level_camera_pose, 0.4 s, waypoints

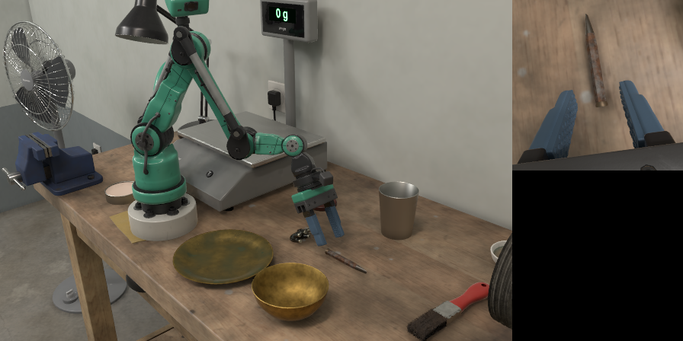R 109 527 899, 31 87 -39, -78 0 -62, 36. Camera 571, -2 40 92, 100 5 0
R527632475531587461422500438036

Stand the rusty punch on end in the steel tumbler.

R529639473531587460421500439036
